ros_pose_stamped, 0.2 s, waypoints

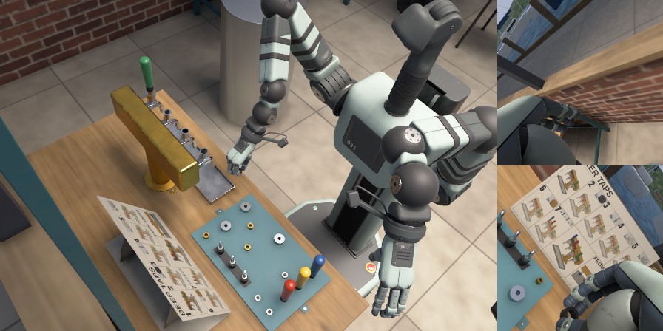R 415 -198 227, 0 0 -100, 99 13 0, 11, tips 13 26 105, 20 47 105, 5 50 106, -8 35 50. L 498 303 542, 1 0 -100, -66 -75 0, 81, tips 13 10 103, 18 -89 104, 3 -89 105, -11 -90 102. Base. Camera 866 338 1237, -39 -43 -81, -80 60 7
right_pose: {position: {x: 0.4150, y: -0.1977, z: 0.2274}, orientation: {x: -0.661, y: -0.750, z: 0.001, w: 0.001}}
right_gripper: {position: 0.0106}
right_thumb: {thumb_x: 0.0128, thumb_y: 0.0256, thumb_z: 0.1047}
right_index: {index_x: 0.0197, index_y: 0.0474, index_z: 0.1050}
right_middle: {middle_x: 0.0048, middle_y: 0.0501, middle_z: 0.1055}
right_ring: {ring_x: -0.0085, ring_y: 0.0350, ring_z: 0.0503}
left_pose: {position: {x: 0.4979, y: 0.3025, z: 0.5422}, orientation: {x: -0.935, y: 0.353, z: -0.004, w: 0.001}}
left_gripper: {position: 0.0806}
left_thumb: {thumb_x: 0.0126, thumb_y: 0.0103, thumb_z: 0.1033}
left_index: {index_x: 0.0177, index_y: -0.0890, index_z: 0.1043}
left_middle: {middle_x: 0.0034, middle_y: -0.0895, middle_z: 0.1053}
left_ring: {ring_x: -0.0106, ring_y: -0.0901, ring_z: 0.1021}
base: {forward: 0.0000, left: 0.0000, turn_left: 0.000}

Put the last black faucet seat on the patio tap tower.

right_pose: {position: {x: 0.4264, y: -0.2450, z: 0.2518}, orientation: {x: -0.703, y: -0.711, z: -0.001, w: -0.002}}
right_gripper: {position: 0.0000}
right_thumb: {thumb_x: 0.0128, thumb_y: 0.0313, thumb_z: 0.1035}
right_index: {index_x: 0.0194, index_y: 0.0446, index_z: 0.1046}
right_middle: {middle_x: 0.0047, middle_y: 0.0469, middle_z: 0.1043}
right_ring: {ring_x: -0.0085, ring_y: 0.0350, ring_z: 0.0502}
left_pose: {position: {x: 0.4980, y: 0.3025, z: 0.5422}, orientation: {x: -0.935, y: 0.353, z: -0.004, w: 0.001}}
base: {forward: 0.0000, left: -0.0001, turn_left: 0.000}
